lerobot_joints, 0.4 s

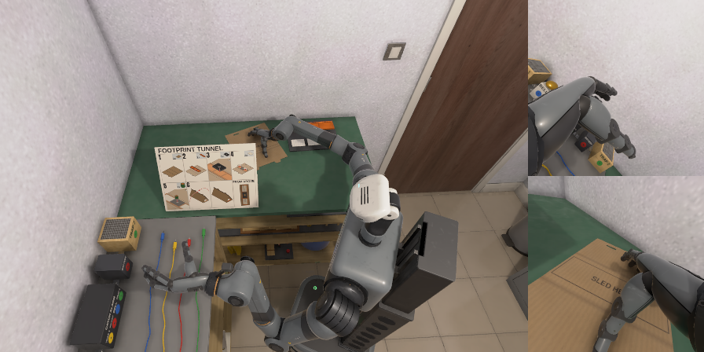R joints 20 66 -8 72 -121 50 -141, 654 -494 853, 26 24 -94, 79 -61 6, 96, tips 17 -37 106, 32 130 106, 6 131 107, -21 131 104. L joints 22 16 7 138 -6 -69 105, 558 305 1225, 90 -44 5, -43 -90 -5, 96, tips 17 13 122, 29 -106 123, 6 -107 125, -18 -107 121. Torso joints 570. Base. Camera 161 502 2026, 26 -56 -79, -92 -40 -2
{"right_j1.pos": 19.7, "right_j2.pos": 66.3, "right_j3.pos": -7.9, "right_j4.pos": 72.2, "right_j5.pos": -120.9, "right_j6.pos": 50.2, "right_j7.pos": -141.1, "right_grip.pos": 100, "right_thumb_x.pos": 16.5, "right_thumb_y.pos": -37.1, "right_thumb_z.pos": 106.0, "right_index_x.pos": 31.8, "right_index_y.pos": 129.9, "right_index_z.pos": 106.1, "right_middle_x.pos": 5.6, "right_middle_y.pos": 130.9, "right_middle_z.pos": 107.2, "right_ring_x.pos": -20.5, "right_ring_y.pos": 130.7, "right_ring_z.pos": 103.7, "left_j1.pos": 22.4, "left_j2.pos": 15.9, "left_j3.pos": 6.9, "left_j4.pos": 138.4, "left_j5.pos": -6.3, "left_j6.pos": -69.4, "left_j7.pos": 104.6, "left_grip.pos": 100, "left_thumb_x.pos": 16.9, "left_thumb_y.pos": 12.6, "left_thumb_z.pos": 122.0, "left_index_x.pos": 29.1, "left_index_y.pos": -106.0, "left_index_z.pos": 123.5, "left_middle_x.pos": 5.6, "left_middle_y.pos": -106.9, "left_middle_z.pos": 124.6, "left_ring_x.pos": -18.0, "left_ring_y.pos": -107.0, "left_ring_z.pos": 121.0, "t1.pos": 570.3, "forward.pos": 0.0, "left.pos": 0.0, "turn_left.pos": 0.0}

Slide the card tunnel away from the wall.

{"right_j1.pos": 19.9, "right_j2.pos": 66.8, "right_j3.pos": -7.9, "right_j4.pos": 72.7, "right_j5.pos": -120.8, "right_j6.pos": 50.8, "right_j7.pos": -140.9, "right_grip.pos": 100, "right_thumb_x.pos": 13.7, "right_thumb_y.pos": -37.2, "right_thumb_z.pos": 105.0, "right_index_x.pos": 31.7, "right_index_y.pos": 129.9, "right_index_z.pos": 106.0, "right_middle_x.pos": 5.6, "right_middle_y.pos": 131.0, "right_middle_z.pos": 107.2, "right_ring_x.pos": -19.5, "right_ring_y.pos": 125.9, "right_ring_z.pos": 106.7, "left_j1.pos": 22.5, "left_j2.pos": 16.0, "left_j3.pos": 6.9, "left_j4.pos": 138.4, "left_j5.pos": -6.3, "left_j6.pos": -69.5, "left_j7.pos": 104.6, "left_grip.pos": 100, "left_thumb_x.pos": 16.8, "left_thumb_y.pos": 12.6, "left_thumb_z.pos": 122.0, "left_index_x.pos": 29.1, "left_index_y.pos": -105.9, "left_index_z.pos": 123.5, "left_middle_x.pos": 5.6, "left_middle_y.pos": -106.9, "left_middle_z.pos": 124.6, "left_ring_x.pos": -18.0, "left_ring_y.pos": -107.0, "left_ring_z.pos": 121.0, "t1.pos": 570.0, "forward.pos": 0.0, "left.pos": 0.0, "turn_left.pos": 0.0}
